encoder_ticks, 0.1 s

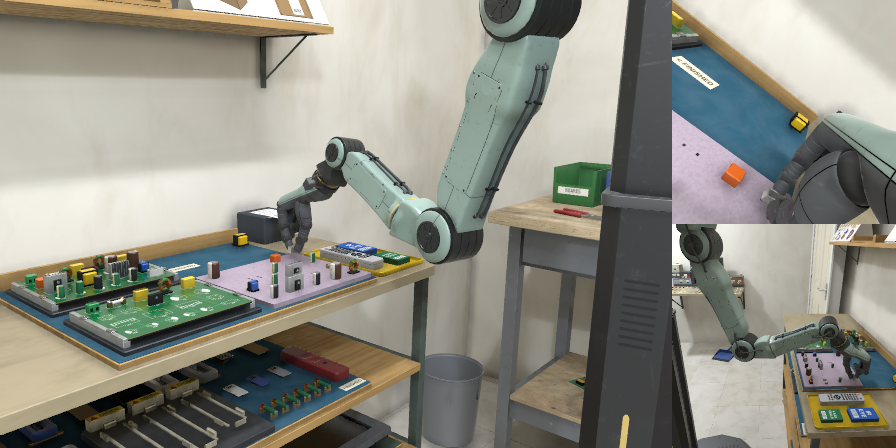R joints 26 15 101 9 -76 -13, 638 -219 54, 7 -2 -100, 97 -22 7, 0, tips 20 42 148, 22 67 150, 8 53 88, -13 49 78. Torso joints 678. Base. Camera -158 1022 418, 47 -86 -21, -87 -49 1
2346,2221,3194,2150,1185,1905,0,20,42,148,22,67,150,8,53,88,-13,49,78,678,0,0,2048

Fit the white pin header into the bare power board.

2321,2211,3249,2132,1143,1934,0,21,51,146,23,58,147,8,53,84,-13,48,75,678,0,0,2048
